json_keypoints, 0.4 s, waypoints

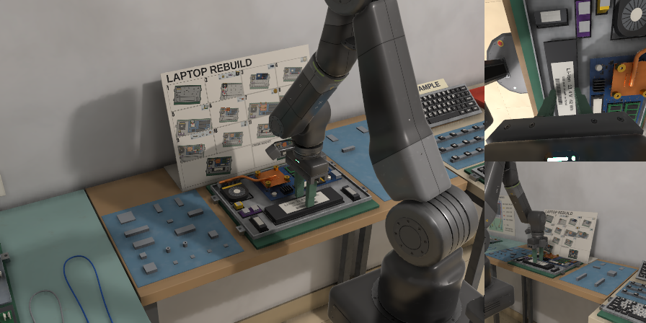R 435 15 39, -1 0 -100, 100 1 -1, 36. Base. Camera -507 653 835, 76 -38 -52, -45 -89 -1
{"arm": {"points": [435.7, 14.8, 159.1, 407.3, 14.5, 39.3, 462.9, 14.8, 39.0]}, "base": [0.0, 0.0, 0.000]}

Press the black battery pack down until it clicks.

{"arm": {"points": [435.1, 14.8, 151.3, 406.7, 14.5, 31.5, 462.2, 14.8, 31.2]}, "base": [-0.1, 0.0, 0.000]}
